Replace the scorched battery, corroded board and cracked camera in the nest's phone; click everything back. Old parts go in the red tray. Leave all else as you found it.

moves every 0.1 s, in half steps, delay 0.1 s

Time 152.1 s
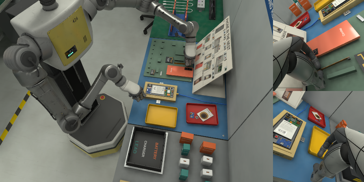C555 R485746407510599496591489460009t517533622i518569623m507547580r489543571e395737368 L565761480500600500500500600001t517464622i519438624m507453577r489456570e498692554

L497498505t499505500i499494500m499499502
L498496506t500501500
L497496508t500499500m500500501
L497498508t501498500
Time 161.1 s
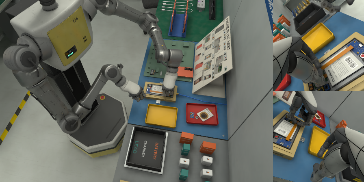C555 R485746407510599496591489460009t517533622i518569623m507547580r489543571e395737368 L527757420500600500525500597000t518457623i519440625m507453572r489455565e504708525

Lt501497499i501504498
Lt500499499i500501499
L498500499t500501500i500499500
hold
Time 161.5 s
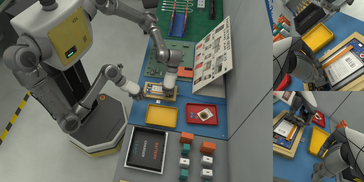C555 R485746407510599496591489460009t517533622i518569623m507547580r489543571e395737368 L527757420500600500525500597000t518457623i519440624m507453572r489455565e504708525

Lt500501500i500498500
Lt500502500
Lt499504500i499496500
Lt499507500i499494500m500500502r500501502
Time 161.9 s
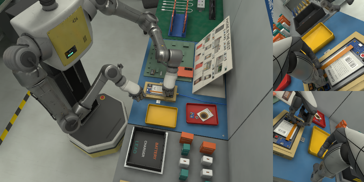C555 R485746407510599496591489460009t517533622i518569623m507547580r489543571e395737368 L527757420500600500525500597000t518459623i519439624m507453572r489455565e504708525

Li499496500r500501504
Lt499506500m500500502r500501505
Lt499505500m500500502r500501504
L497498500503500500500t499505500i500501500m500500502
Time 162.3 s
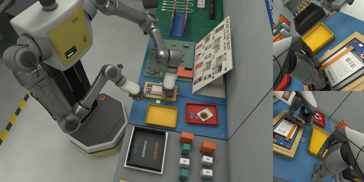C555 R485746407510599496591489460009t517533622i518569623m507547580r489543571e395737368 L527757420500600500525500597002t518462622i518434624m507453574r489456568e504708525

L497498500508500499500t499505501m499500502r500500502
L497498498510500497500t499506501m499500502
L497496498508500499500m500500502
L496496499506500499500m500500502
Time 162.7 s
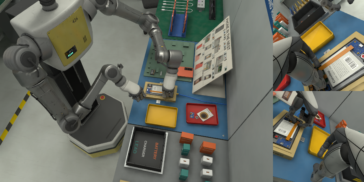C555 R485746407510599496591489460009t517533622i518569623m507547580r489543571e395737368 L527757420501600504525495597003t518463621i518434624m507453576r489457571e505708523

L497496500m500500502
Lt499504502m500500502
Lt500499501m500500502
Lt500497500
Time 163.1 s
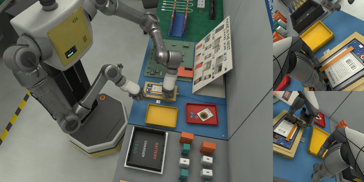C555 R485746407510599496591489460009t517533622i518569623m507547580r489543571e395737368 L527757420501600507525493596008t517468622i518434624m507453579r489456571e506707522

Lt501496499
L498496499
L498488499
L499478502
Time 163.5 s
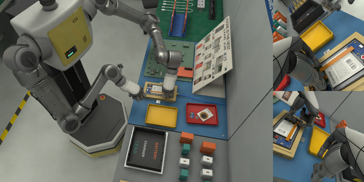C555 R485746407510599496591489460009t517533622i518569623m507547580r489543571e395737368 L527757420501600507525493596004t517464622i518434624m507453580r489456571e506707522

L500476503494496501500
L501480506492494501500t500499500i500503499
L501486506492494501500t501496500i501506499
L502490504492494501500
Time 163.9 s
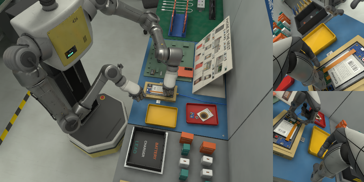C555 R485746407510599496591489460009t517533622i518569623m507547580r489543571e395737368 L527753420501600504523496597003t517464622i518435624m507453580r489456571e506706524

L499494502t501496500i501505500
Lt501496500i501504500
Lt501496500i500504500
Lt501496500i500504500
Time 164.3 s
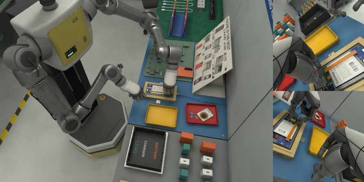C555 R485746407510599496591489460009t517533622i518569623m507547580r489543571e395737368 L528752421500600500521500598000t518459622i520441624m507453580r489456571e505707526

L496498499t500499500i500501500
L484502501t500496499i500504498m500500499r500500498
L472506502m500500496r500500497
L458510504t501495498i501505497r500500497
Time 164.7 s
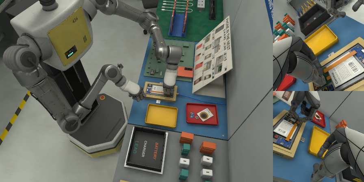C555 R485746407510599496591489460009t517533622i518569623m507547580r489543571e395737368 L527752421500600500520500598000t518457622i520443624m507453580r489456571e504707527

L448512508t500497499i500503499m500500496r500500497
L451512507m500500497r500500497
L466510503r500499497
L480510501
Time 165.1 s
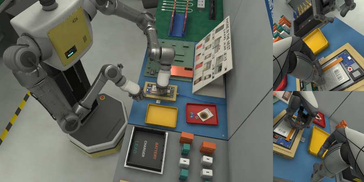C555 R485746407510599496591489460009t517533622i518569623m507547580r489543571e395737368 L517755422500600500520500598000t519456622i519444624m507453575r489456567e500710530

L493510500i501503498
L497508500
L497508500t501498499
L497510500i500502499
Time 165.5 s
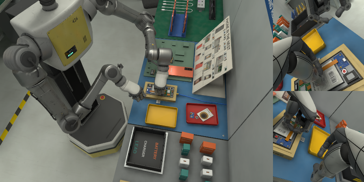C555 R485746407510599496591489460009t517533622i518569623m507547580r489543571e395737368 L515757422500600500520500598000t519456622i520444623m507453574r489455565e498712530

L497512500t500497499i500503499
L497514500t501495499i501504499m500499498r500500499
L497516500m500499497r500499498
L496516502
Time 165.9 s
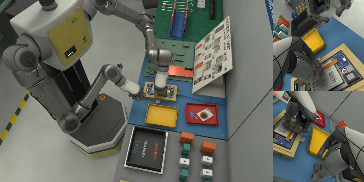C555 R485746407510599496591489460009t517533622i518569623m507547580r489543571e395737368 L515757422500600500520500598000t519456621i520444622m507453573r489455565e498712530

Li500504499m500500498r500499498
L495516504
Lm500500499
L496508502
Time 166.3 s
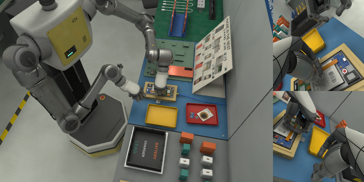C555 R485746407510599496591489460009t517533622i518569623m507547580r489543571e395737368 L515758422500600499520501598000t519456621i520444622m507452570r489454563e498712530

L496500502
L496492502
L498484503
L500476503t500498499i500501499m500500502r500501502
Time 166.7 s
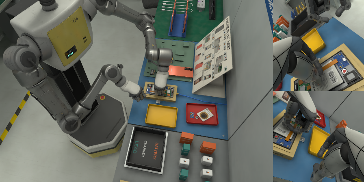C555 R485747407510599496591489460009t517533622i518569623m507547580r489543571e395737368 L515757422500600500520500598000t519456622i520444623m507452570r489454562e498712530

L505472503t499504500i499495500m500501506r500501505
L511478505t499508500i499492500m500501505r500503508
L513486506i499492500m500502505r500501507
L507492505m500501504r500501504
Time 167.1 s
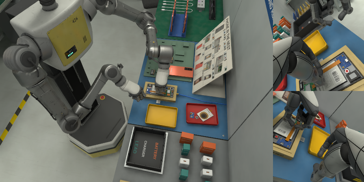C555 R485746407510599496591489460009t517533622i518569623m507547580r489543571e395737368 L517752423500600500521500598000t518459622i519440623m507453575r489456567e500709531

hold
hold
Lm499499502
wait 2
L501498516t499504500i499496500
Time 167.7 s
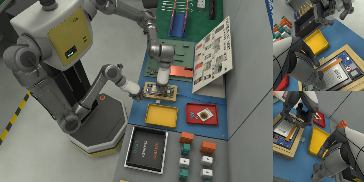C555 R485746407510599496591489460009t517533622i518569623m507547580r489543571e395737368 L518752424500600500521500598003t517464622i519434623m507454579r489457571e501708531

L505498535t499508500i499493500e491494530
L510498563497500500500t499509500i499492500
L515498584
L515498596
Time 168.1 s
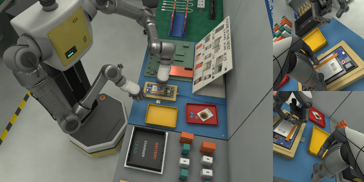C555 R485747407510599496591489460009t517533622i518569623m507547580r489543571e395737368 L519752432500600499521501598013t516470622i518428623m506453580r489457571e499706538

L516500599497500500500
L517500598
L515502586499500502500
L510512559
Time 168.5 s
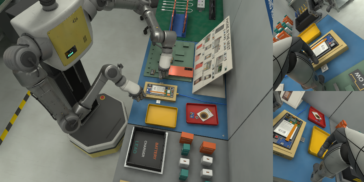C555 R485746407510599496591489460009t517533622i518569623m507547580r489543571e395737368 L523752453500600497520503598018t516473622i517425623m506453580r489457571e493695557

L504524530
L500518510
hold
hold
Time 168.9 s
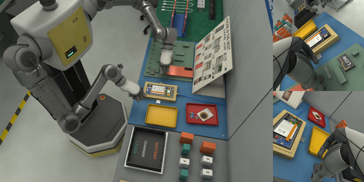C555 R485746407510599496591489460009t517533622i518569623m507547580r489543571e395737368 L525755461499600496520504598018t516473622i517425623m506453580r489457571e490692562

hold
L489506502500498500500
L483516503500496500500
L484522501e483522500
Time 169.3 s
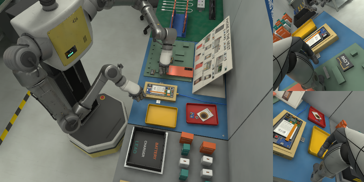C555 R485746407510599496591489460009t517533622i518569623m507547580r489543571e395737368 L524757462499600497519503598018t516473622i517425623m506453580r489457571e489693562

L490524500
L494520501
L498514499
L498506499
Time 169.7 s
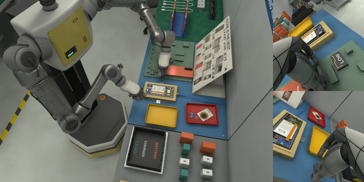C555 R485746407510599496591489460009t517533622i518569623m507547580r489543571e395737368 L522762462499600497519503598018t516473622i517425623m506453580r489457571e487696562

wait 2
Lt500498500i500501500
Lt501495500i501505500
hold
Lt500499500i500501500
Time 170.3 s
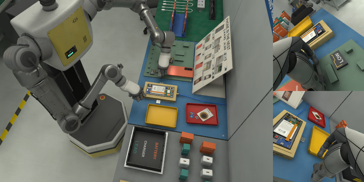C555 R485746407510599496591489460009t517533622i518569623m507547580r489543571e395737368 L522762462499600497519503598016t516472622i518426623m506453580r489457571e487697561

Lt500497499i500503499m500500499r500500499
Lt500495499i500504498m501500497r500500497
Lm501500496
Li501505499r500500497
Li501505499m500500497r500500497
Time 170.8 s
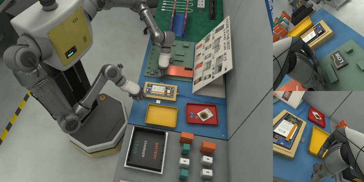C555 R485746407510599496591489460009t517533622i518569623m507547580r489543571e395737368 L522762462499600497519503598014t516471622i518427623m507453577r489457569e487697561

Lm500500497
L497498500t500495499m500500497r500499498
L497496500
L498494499
